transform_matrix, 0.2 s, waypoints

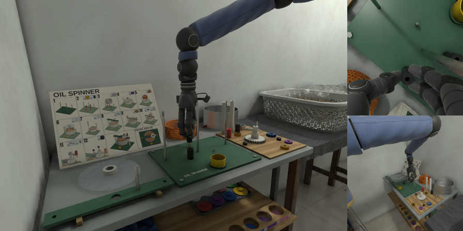R 824 -119 74, 0 -1 -100, -31 95 -1, 10, tips 0 -16 176, 15 16 177, -15 17 178. Base. Camera 348 505 353, 65 -72 -25, -75 -66 -4
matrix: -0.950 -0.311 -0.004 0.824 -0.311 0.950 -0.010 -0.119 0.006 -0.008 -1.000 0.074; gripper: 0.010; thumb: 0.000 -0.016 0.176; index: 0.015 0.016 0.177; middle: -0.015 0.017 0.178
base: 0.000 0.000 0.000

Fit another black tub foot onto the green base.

matrix: -0.950 -0.311 0.001 0.823 -0.311 0.950 0.019 -0.120 -0.007 0.018 -1.000 0.073; gripper: 0.000; thumb: 0.000 -0.004 0.170; index: 0.015 0.007 0.174; middle: -0.015 0.005 0.173
